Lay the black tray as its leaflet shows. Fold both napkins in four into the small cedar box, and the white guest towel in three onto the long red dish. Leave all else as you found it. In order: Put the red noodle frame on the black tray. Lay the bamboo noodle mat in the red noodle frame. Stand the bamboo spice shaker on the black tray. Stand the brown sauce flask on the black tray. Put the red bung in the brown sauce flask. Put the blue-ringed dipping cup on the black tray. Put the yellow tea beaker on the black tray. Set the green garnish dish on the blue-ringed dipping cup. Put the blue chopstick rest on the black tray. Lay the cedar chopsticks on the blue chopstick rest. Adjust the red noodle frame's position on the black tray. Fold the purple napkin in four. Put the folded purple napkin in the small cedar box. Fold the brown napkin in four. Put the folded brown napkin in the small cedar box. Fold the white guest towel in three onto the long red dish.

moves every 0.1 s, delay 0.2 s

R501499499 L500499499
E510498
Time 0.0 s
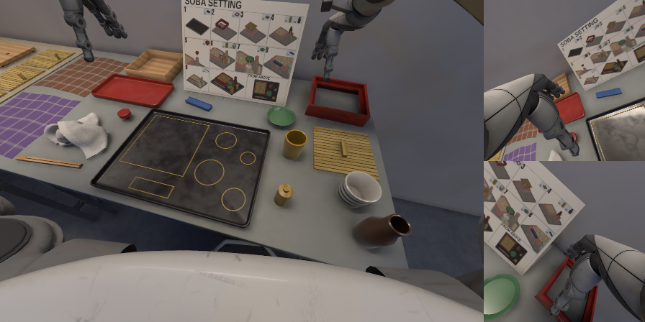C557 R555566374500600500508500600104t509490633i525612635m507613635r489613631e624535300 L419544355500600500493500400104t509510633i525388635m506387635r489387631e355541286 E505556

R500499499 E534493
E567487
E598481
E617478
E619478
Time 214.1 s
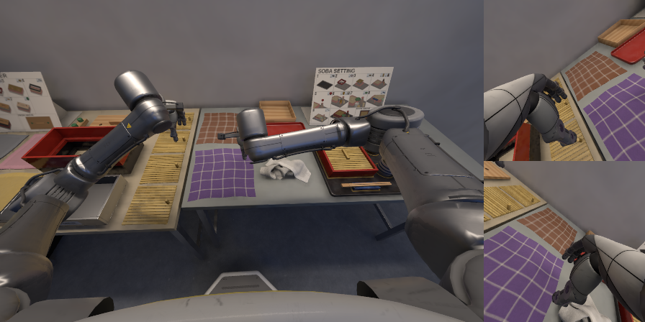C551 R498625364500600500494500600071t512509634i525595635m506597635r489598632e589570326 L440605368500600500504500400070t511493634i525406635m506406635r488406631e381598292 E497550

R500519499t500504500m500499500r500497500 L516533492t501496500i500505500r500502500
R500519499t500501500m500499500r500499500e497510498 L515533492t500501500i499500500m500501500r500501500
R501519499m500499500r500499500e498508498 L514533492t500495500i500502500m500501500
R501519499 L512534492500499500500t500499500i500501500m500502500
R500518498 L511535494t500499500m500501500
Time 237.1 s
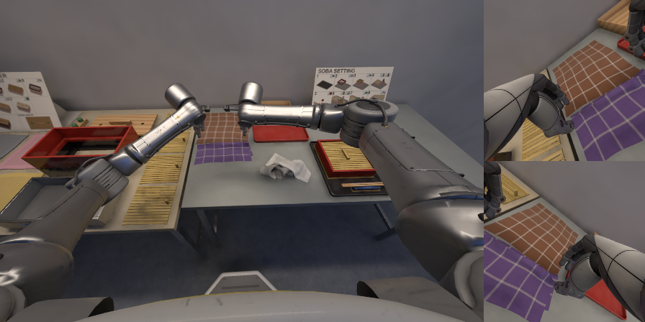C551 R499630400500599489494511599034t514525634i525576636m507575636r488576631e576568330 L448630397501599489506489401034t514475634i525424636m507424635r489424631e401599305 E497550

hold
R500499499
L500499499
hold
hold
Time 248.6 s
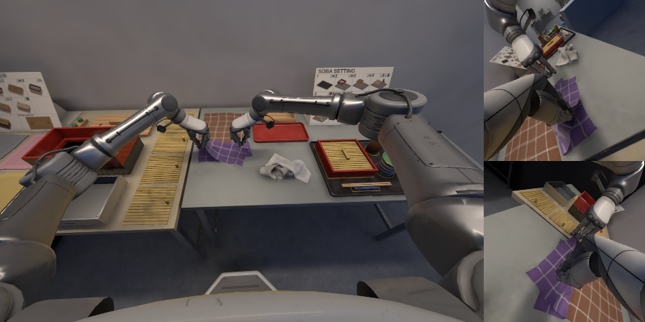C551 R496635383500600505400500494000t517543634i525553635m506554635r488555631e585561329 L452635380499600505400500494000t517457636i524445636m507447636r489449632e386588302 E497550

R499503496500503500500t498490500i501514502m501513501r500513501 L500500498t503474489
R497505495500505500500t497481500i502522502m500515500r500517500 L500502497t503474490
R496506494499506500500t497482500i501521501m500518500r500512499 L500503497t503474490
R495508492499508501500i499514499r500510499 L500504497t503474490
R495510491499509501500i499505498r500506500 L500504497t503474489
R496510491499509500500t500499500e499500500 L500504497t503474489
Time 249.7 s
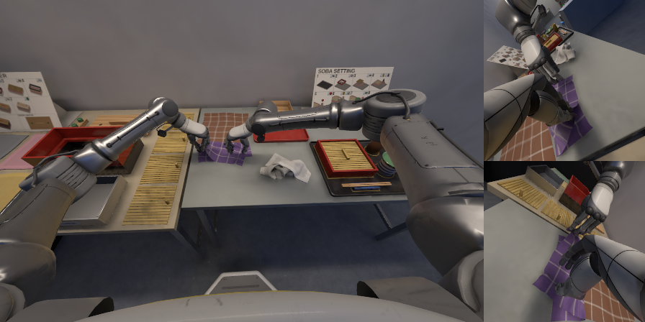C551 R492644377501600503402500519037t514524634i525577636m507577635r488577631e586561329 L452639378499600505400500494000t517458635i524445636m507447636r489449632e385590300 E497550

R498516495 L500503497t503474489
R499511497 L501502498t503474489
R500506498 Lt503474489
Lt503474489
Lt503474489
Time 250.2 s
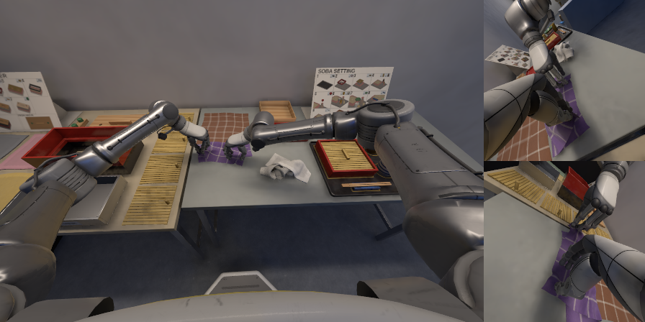C551 R490652375500600502403500525036t514524634i525577636m507577635r488577631e585567328 L451642377499600505400500494000t517458635i524445636m506448636r489449632e385592299 E497550

Lt503474490
Lt503473490
Lt503473489
Lt503474489
R500501499 Lt503474489
R500504499 Lt503474489
R500506498 Lt503474489
R501506498 Lt503474489
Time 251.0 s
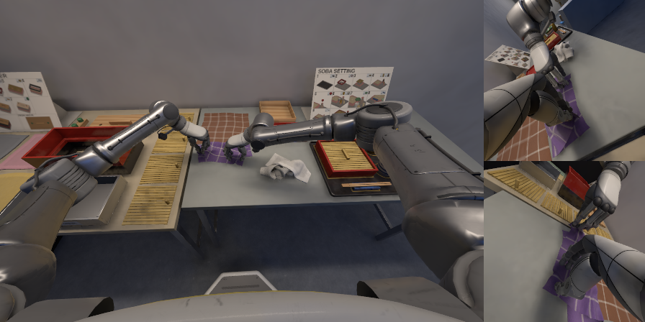C551 R490653375500600502403500525036t514524634i525577636m507577635r488577631e584568328 L451642378499600505400500494000t517458635i524446636m506448636r489449632e385592300 E497550

R501504498 Lt503473489
Lt503473489
L500499498t503473489
Lt503473489
Lt503473489
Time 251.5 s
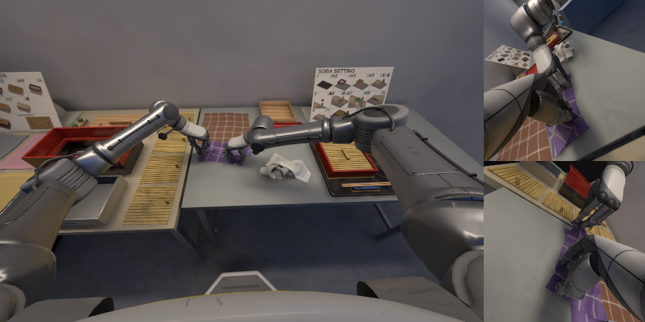C551 R490655375500600502403500525036t514524634i525577636m507577635r488577631e584570328 L451642377499600505400500494000t517458635i524446636m506448636r489449632e385592300 E497550

Lt503473489
R500500499 Lt503473489
R500501499 Lt503473489
R501502499 Lt503473489
R501503499 Lt503473489
R501503498 Lt503473489
Ri499500499 Lt503473489
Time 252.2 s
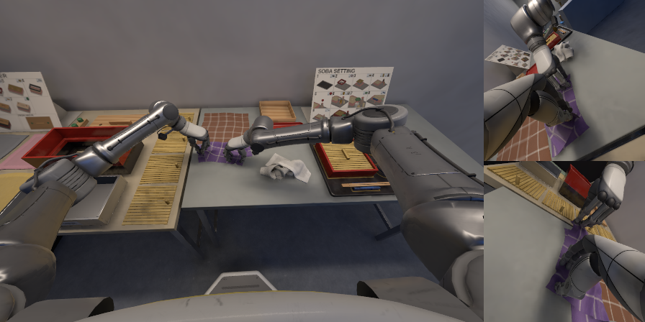C551 R490656375500600502403500524036t514524634i525577636m507577635r488577631e584570328 L451642377499600505400500494000t517458635i524446636m506448636r489449632e385592299 E497550

R501503499 Lt503473489
Lt503473489
Ri500501500 Lt503473489
Rt500506499i500498500m500499500r500496500 Lt503473489
Rt501513498i500495500m500497500 Lt503473489
Rt501519496i499491499m500495499 Lt503473489
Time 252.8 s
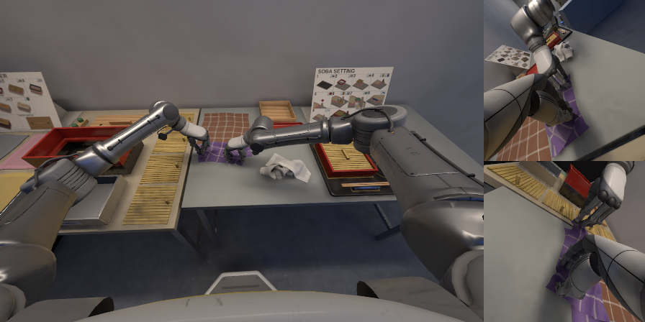C551 R490656375500600502403500524036t514524634i525577635m507577635r488577631e583570328 L451642378499600505400500494000t517458635i524446636m506448636r489449632e385592300 E497550

R501503498t501517495i499490498m500494499r500497500 Lt503473489
Rt500512496i499491498m500494499r500496500 Lt503473489
Rt499507498i500494499m500495500r500496500 Lt503473489
Rt499504499i500496499r500496500 Lt503473489
Rt499504499i500497499m500497500r500496500 Lt503473489
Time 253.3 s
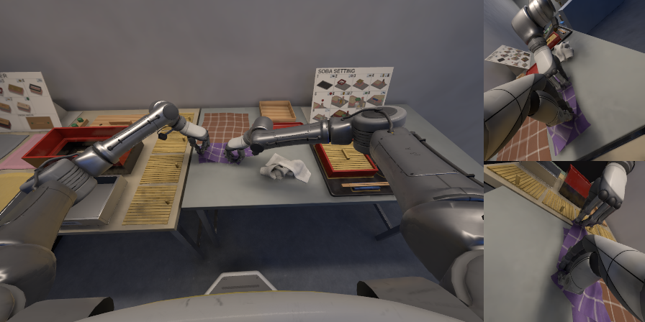C551 R489657375500600502403500524005t518546629i524565633m507569633r488571631e583571328 L451642377499600505400500494000t517458635i524446636m506448636r489449632e385592300 E497550

Rt499505499i500496499 Lt503473489
R502502499t499505499m500498500r500497500 Lt503473489
Rt499505499i500495499m500498500 Lt503473489
Rt499505498i499494499m500497500r500498500 Lt503473489
Rt499506498r500498500 Lt503473489
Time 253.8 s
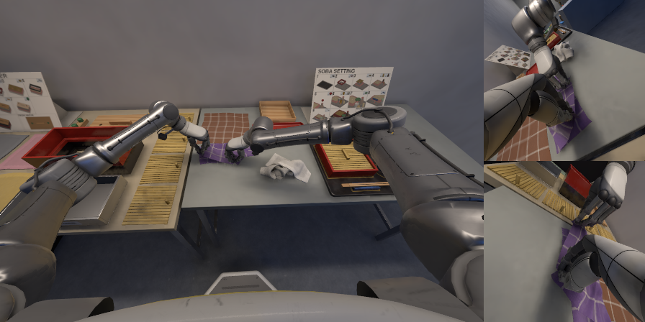C551 R489657375500600502403500524000t519548629i524564633m507565633r488565631e583571328 L451642377499600505400500494000t517458635i524446636m506448636r489449632e385592300 E497550

Rt499506498i499493499m499497500 Lt503473489
Rt499507497i500493498m499497499r500498500 Lt503473489
Rt500513495i499490497m500495499 Lt503473489
R502502498t501515494i499489496m500494498r500498500 Lt503473489
R502501498t501515494 Lt503473489
Rt501516493i499487496m500494498 Lt503473489
Rt501516493m500493498r500499500 Lt503473489
Rt501516493 Lt503473489
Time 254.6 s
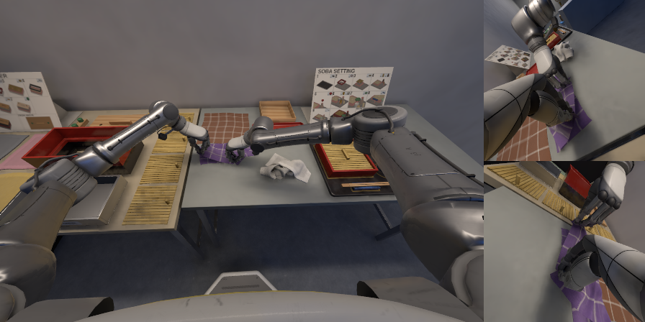C551 R490656375500600502403499524000t519548630i524563634m506563634r489560631e584571328 L451642377499600505400500494000t517458635i524446636m506448636r489449632e385592300 E497550

R501501498t501517492i498487495m500492497r500498500 Lt503473489
Rt501518492 Lt503473489
Rt501518492i498486495 Lt503473489
Rt501518492 Lt503473489
Rt501518492 Lt503473489
Rt501518492m499492497r500499500 Lt503473489
Rt501518492 Lt503473489
Rt501519492 Lt503473489
Rt501519491 Lt503473489
Rt501519491i498485494m500491496 Lt503473489
Rt501519491 Lt503473489
R501500499t501519491 L501498500t503473489
R501497500500498499500t501519491 L501496500t503473489
R502492502500496499500t501519491r500499500 L501494500t503473489
R502487503501495500500t501519492 L501491501t503473489
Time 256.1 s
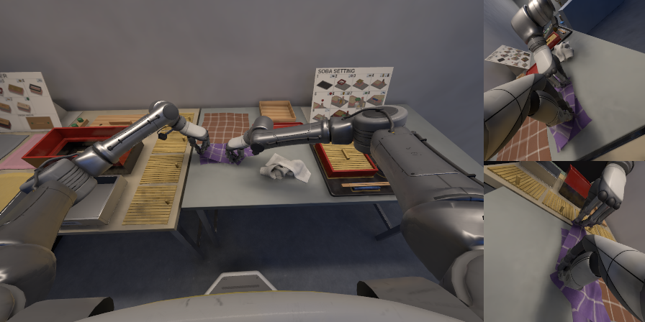C551 R490656375500600502403500524000t518548631i524562635m506562635r489557631e584570328 L451642378499600505400500494000t517458635i524446636m506448636r489449632e385592300 E497550

R502483503501493500500t501519492 L501489501t503473489
R503479504501492499500t502519491 L501488501t503473489
R503477505501492499500t502519491 L501487501t503473489
R503476505500493500500t502519491 L501486501t503473489
R503476505500494500500t502519491 L501486501t503473489
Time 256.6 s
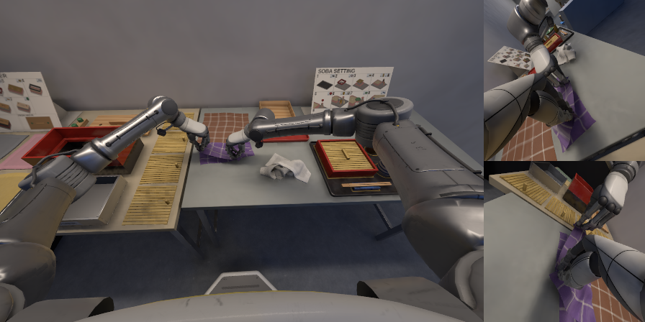C551 R491649377501600503401501514000t518548632i524563635m506562635r489556631e583565329 L452637379499600505400500494000t517458635i524446636m506448636r489449632e385590301 E497550

R503476505500495500500t502519491 L501487501t503473489
R503475505500496500500t502519491e497489502 L501487501t503473489
R503475505501496500500t502519491 L501487501t503473489
R503476504501496500500t502519491 L501487501t503473489
R503479503500496500500t502519491 L501487501t503473489
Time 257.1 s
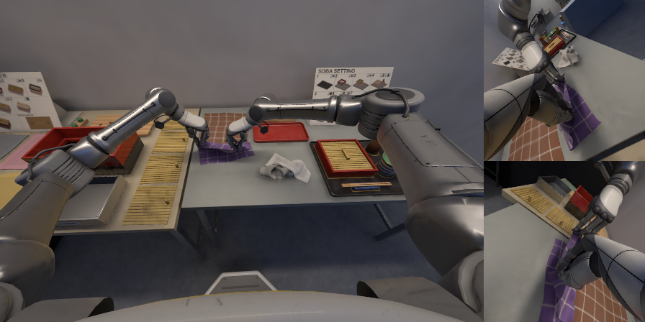C551 R492636381500600504400500503000t518548632i524563635m506562635r489556631e584559330 L452630380499600505400499494000t517458635i524446636m506448636r489449632e385586302 E497550

R503481503500496500500t502519491 L501489501t503473489
R502485503t502519491 L501492501t503473489
R502490501500499499500t502519491 L501495500t503473489
R501495499t502519491 L500497499t503473489
Rt502519491 Lt503473489
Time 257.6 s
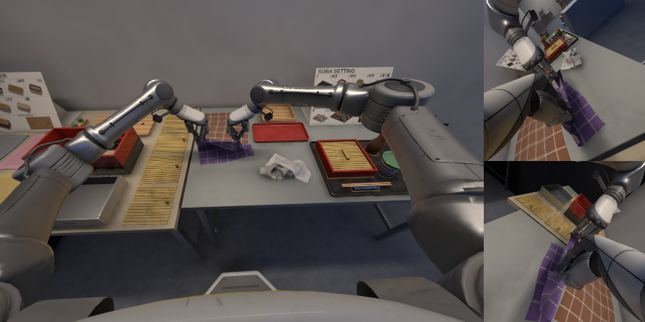C551 R493626384500600505400500496000t518548632i524563635m506562635r489556631e584555330 L452625381499600505400500494000t517458635i524446636m506448636r489449632e386584304 E497550

Rt502519491 Lt503473489
Rt502519491 L501499499t503473489
Rt502519491 Lt503473489
Rt502519491 Lt503473489
Rt502519491 Lt503473489
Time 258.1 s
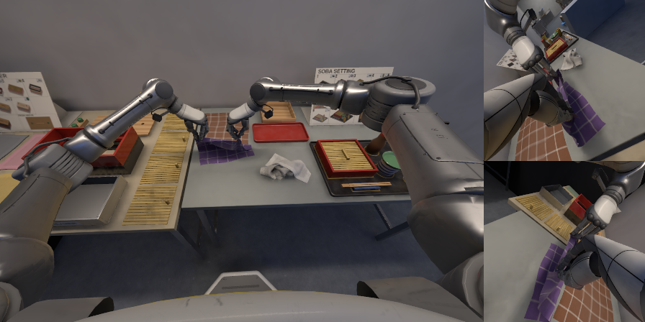C551 R493625384501600505400501495000t518548632i524563635m506562635r489556631e584554330 L452624381499600505400500494000t517458635i524446636m506448636r489449632e386583304 E497550

Rt502519491 Lt503473489
Rt502519491 Lt503473489
Rt502519491 Lt503473489
R501498499t502519491 L501498498t503473489
R501494499t502519491 L501494498t503473489
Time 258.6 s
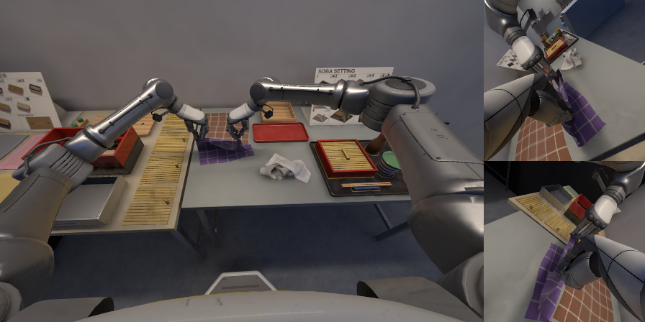C551 R493625384501600505400501495000t518548632i524563635m506562635r489556631e584554330 L452624381499600505400500494000t517458635i524446636m506448636r489449632e386583304 E497550

R501489498t502519491 L500489498t503473489
R500483497t502519491 L500483498t503473489
R500479497t502519491e499489501 L501479497t503473489e502494504
R501476497t502519491e500486500 L501476496t503473489e499487505
R501474496t502519491e500488500 L500475496t503473489
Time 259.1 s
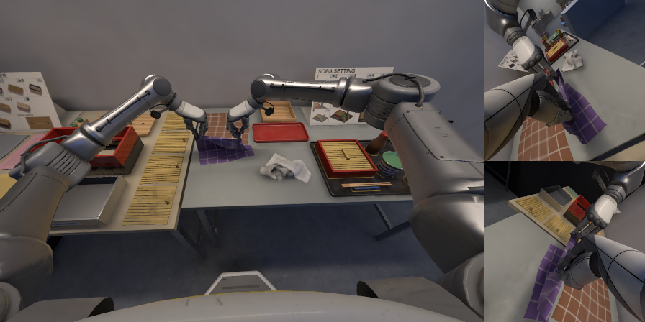C551 R493621383501600505400501495000t518548632i524563635m506562635r489556631e584552330 L452620381499600505400500494000t517458635i524446636m506448636r489449632e385581304 E497550

R501473496t502519491e500489500 L500473497t503473489
R502474496t502519491e501489499 L501474495t503473489
R501475493t502519491e501489499 L501475493t503473489
R501475490t502519491e504488497 L500476490t503473489
R502476486t502519491e504487498 L501477486t503473489
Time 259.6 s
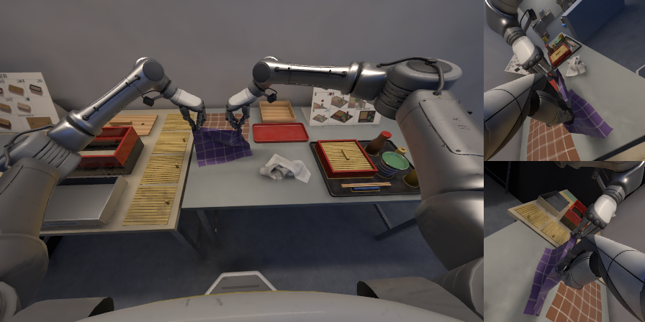C551 R494608382501600505400501495000t518548632i524563635m506562635r489556631e587544329 L452607379499600505400500494000t517458635i524446636m506448636r489449632e383575305 E497550

R501479482t502519491e507488496 L501479483t503473489
R502482480t502519491e509490495 L501482480t503473489
R502485478t502519491e509492495 L502485478t503473489
R502487477t502519491e508490495 L502487477t503473489
R502487478t502519491 L501487478t503473489
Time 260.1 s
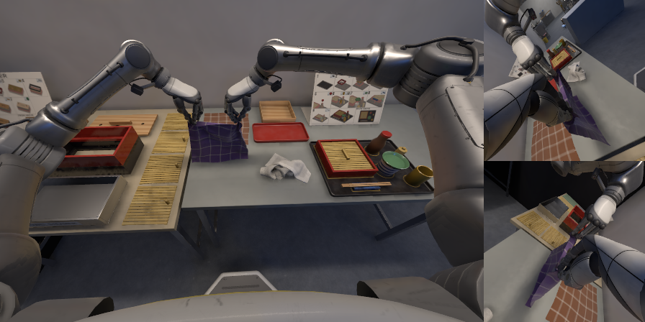C551 R494596375501600506400501495000t518548632i524563635m506562635r489556631e591536327 L453595372499600506400499494000t517458635i524446636m506448636r489449632e378570303 E497550

R502488479t502519491 L501488479t503474489
R501490481t502519491 L502490481t503474489
R501492486t502519491 L501493486t503474490
R501495490t502519491 L501495491t503473490
Rt502519491 Lt503474490
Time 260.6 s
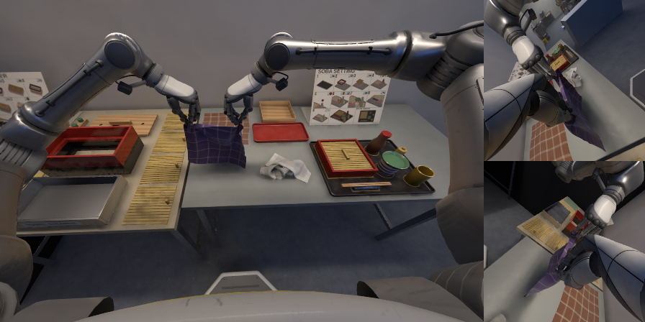C551 R495589364501600506400501496000t518548632i524563635m506562635r489556631e597530323 L453589361499600505400499494000t517458635i524447635m506448636r489449632e373567299 E497550

Rt502519491 Lt503474490
Rt502519491 Lt503474490
Rt502519491 Lt503474490
Rt502519491 Lt503474490
Rt502519491 Lt503475490
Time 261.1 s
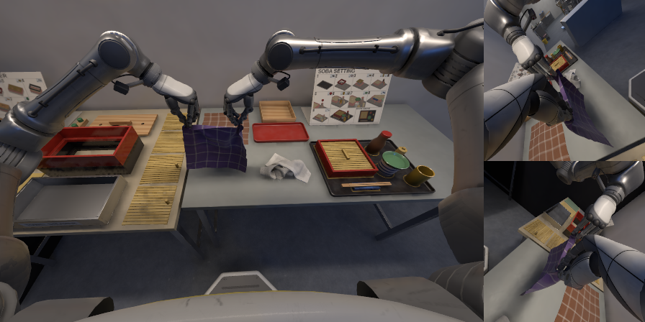C551 R495588361501600505400501495000t518548632i524563635m506562635r489556631e598529322 L453588358499600505400500494000t517457635i524447635m506448636r489449632e372567298 E497550

Rt502519491 Lt503475490
Rt502519491 Lt503475490
Rt502519491 Lt503475490
Rt502519491 Lt503475490
Rt502519491 Lt503475490
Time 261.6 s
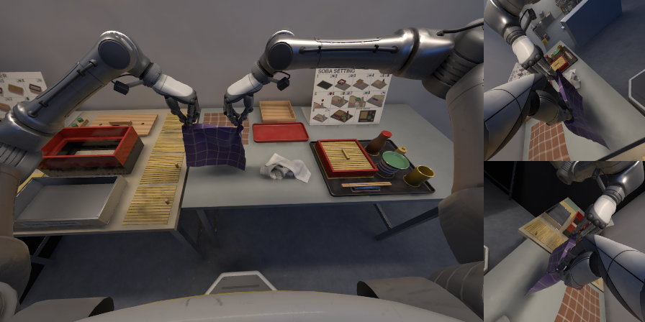C551 R495588361501600505400501495000t518548632i524563635m506562635r489556631e598529323 L453588358499600505400500494000t517456635i524447635m506448636r489449632e372567298 E497550

Rt502519491 Lt503475490
Rt502519491 Lt503475490
Rt502519491 Lt503475490
Rt502519491 Lt503475490
Rt502519491 Lt503475490
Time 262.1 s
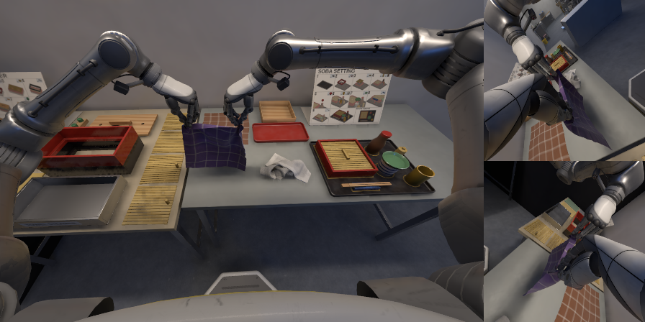C551 R495588361501600505400501495000t518548632i524563635m506562635r489556631e598529323 L453588358499600505400500494000t517456635i524447635m506448636r489449632e372567298 E497550

R501501499t502519491 L501502498t503475490
R502506499t502519491 L501506497t503475490
R503511502t502519491 L502512497t503475490
R503514506t502519491 L503517496t503475490
R503515512t502519491 L503521499t503475490
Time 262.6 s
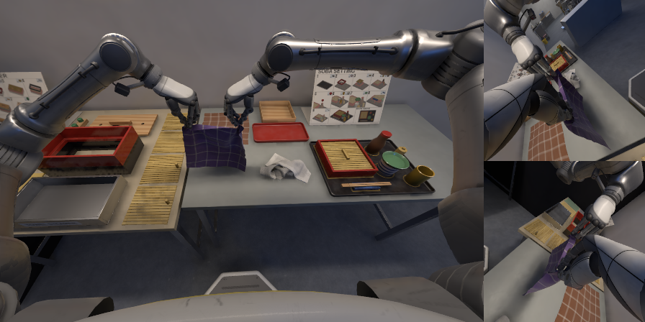C551 R496589362501600505400501495000t518548632i524563635m506562635r489556631e598530323 L453589358499600505400500494000t517456635i524447635m506448636r489449632e372568298 E497550

R502514518t502519491 L502522505t503475490
R501513521t502519491e489513507 L502521511t503475490
R501514521t502519491e488512507 L501518517t503475490
R500515520t502519491e487512507 L500515520t503475490
R500516519t502519491e487515507 L500514521t503475490
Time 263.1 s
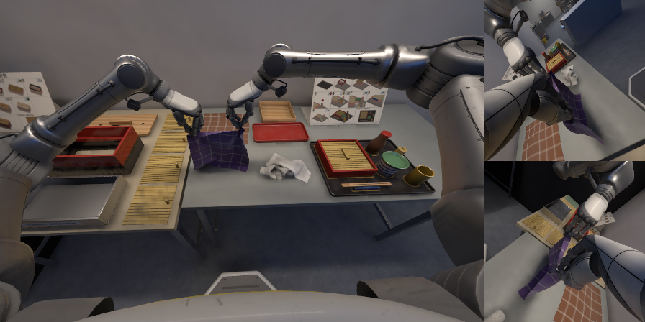C551 R496597370501600505400501495000t518548632i524563635m506562635r489556631e595536325 L454601360499600505400500494000t517456635i524447635m506448636r489449632e373574298 E497550

R500517518t502519491e486515507 L500514521t503475490
R500517518t502519491 L500515520t503475490
R499517518t502519491 L500516519t503475490
R499518517t502519491 L500516519t503475490
R500519515t502519491 L500517518t503475490
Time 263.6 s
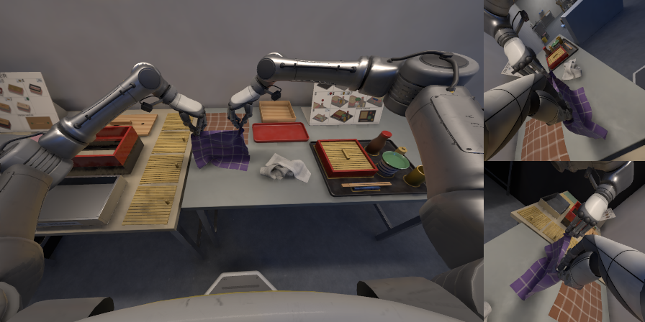C551 R496607381501600504400501495000t518548632i524563635m506562635r489556631e589543328 L454610372499600504400500494000t517456635i524447635m506448636r489449632e380577302 E497550

R500519515t502519491 L499517517t503475490
R500521513t502519491 L500518517t503475490
R500522510t502519491 L500519516t503475490
R500522502t502519491e490514502 L500521511t503475490
R501521493t502519491e499511499 L500522504t503475490
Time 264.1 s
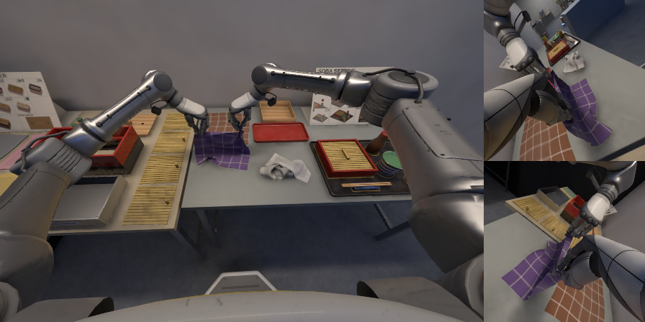C551 R496618390501600504400501495000t518548632i524563635m506562635r489556631e582552331 L454620383499600505400500494000t517456635i524447635m506448636r489449632e387580306 E497550

R501519484t502519491e505510498 L500521494t503475490
R502517479t502519491e510508496 L501518484t503475490
R502514479t502519491e510506496 L501515479t503475490
R501513480t502519491e507506497 L501513480t503475490
R501511484t502519491 L501511484t503475490
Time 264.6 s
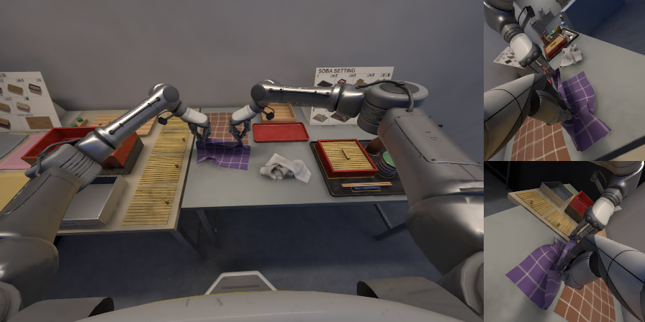C551 R496630386501600505400501495000t518548632i524563635m506562635r489556631e583557330 L453631383499600505400499494000t517456635i524447635m506448636r489449632e389586305 E497550

R501508488t502519491 L502508488t503475490
R501505492t502519491 L501504492t503475490
Rt502519491 L500501496t503475490
R500499498500499501500t502519491 Lt503475490
Rt502519491 Lt503475490
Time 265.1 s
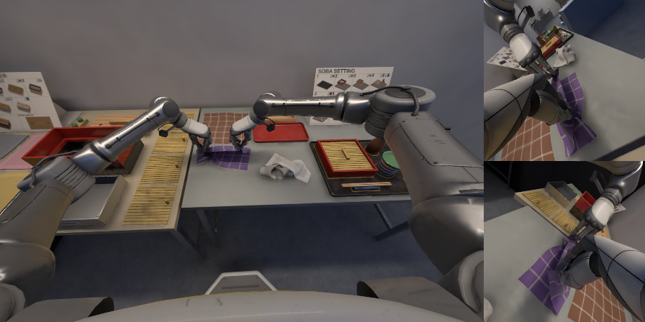C551 R496636379501600505400501495000t518548632i524563635m506562635r489556631e587558329 L454637376499600505400499494000t517456635i524447635m506448636r489449632e385590300 E497550

R500499499500500500500t502519491 Lt503475490
Rt502519491 Lt503475490
Rt502519491 Lt503475490
R501495499t502519491 L500495499t503475490
R501489500t502519491 L500489501t503475490
R500481502t502519491 L501482502t503475490
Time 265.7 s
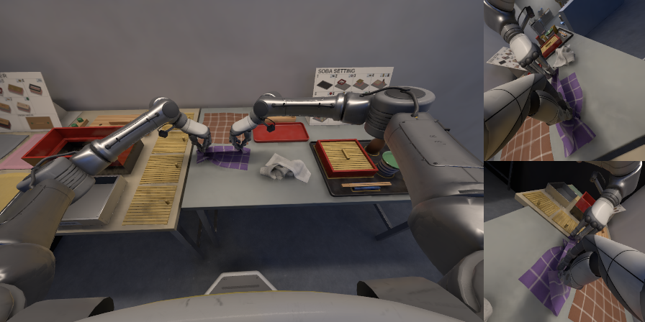C551 R496636379500600505400500495000t518548632i524563635m506562635r489556631e587559328 L454637376499600505400500494000t517456635i524447635m506448636r489449632e385590300 E497550

R500476503t502519491 L501477503t503475490
R500471504t502519491e498485501 L500471504t503475490
R500466504t502519491e497481502 L500467504t503475490
R501464503t502519491 L501465502t503475490
R501464500t502519491 L501465499t503475490e500481508
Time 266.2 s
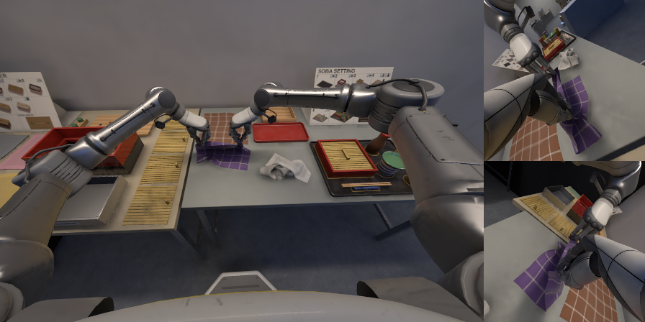C551 R496626381500600505400500495000t518548632i524563635m506562635r489556631e587554329 L454628378499600505400499494000t517456635i524447635m506448636r489449632e384586302 E497550

R501464497t502519491 L501464497t503475490
R501464495t502519491 L501466493t503475490
R501465492t502519491 L502468488t503475490
R501466488t502519491 L502468485t503475490
R502468484t502519491 L502472480t503475490
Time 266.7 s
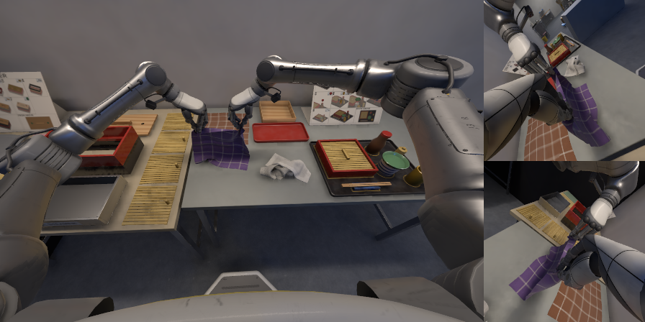C551 R496606381500600505400500495000t518548632i524563635m506562635r489556631e589543328 L454609377499600505400499494000t517456635i524447635m506448636r489449632e382576305 E497550

R503473478t502519491e509483494 L502477475t503475490
R503479472t502519491e512483492 L503484470t503475490
R503486467t502519491e514487491 L502491467t503475490
R502492465t502519491 L503496465t503475490
R502497465t502519491 L503498465t503475490
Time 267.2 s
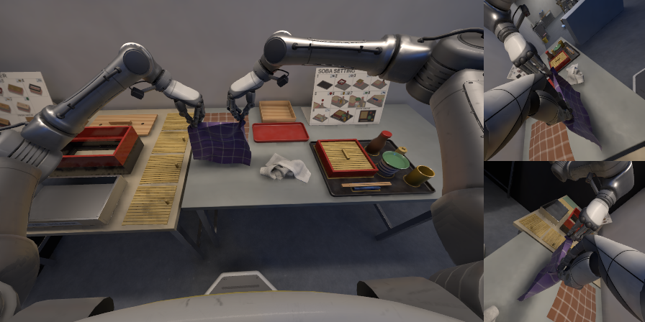C551 R497591371500600505400500495000t518548632i524563635m506562635r489556631e595532324 L455595366499600506400499494000t517456635i524447635m506448636r489449632e376571301 E497550

R503499464t502519491 L502500465t503475490
R503500464t502519491 L503500465t503475490
R503500466t502519491e509494493 L503499467t503475490
R502499469t502519491e509493493 L502499469t503475490
R502499474t502519491 L502500475t503475490
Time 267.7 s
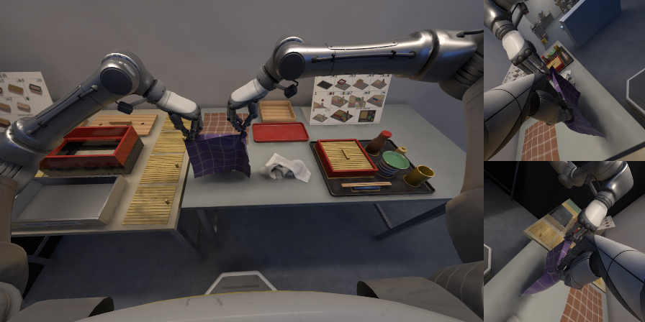C551 R498589352500600505400500495000t518548632i524563635m506562635r489556631e604528319 L456594347499600506400499494000t517456635i524447635m506448636r489449632e368572293 E497550

R502500480t502519491 L501500482t503475490
R502500488t502519491 L501500489t503475490
R501500495t502519491 Lt503475490
Rt502519491 Lt503475490
Rt502519491 Lt503475490
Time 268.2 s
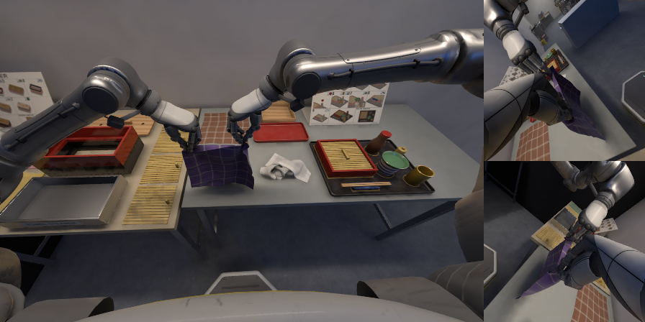C551 R499589341500600505400500495000t518548632i524563635m506562635r489556631e608526316 L457595336499600506400499494000t517456635i524447635m506448636r489449632e364572288 E497550

Rt502519491 Lt503475490
Rt502519491 Lt503475490
Rt502519491 Lt503475490
R500501499t502519491 L501500499t503475490
R500505501t502519491 L500504501t503475490
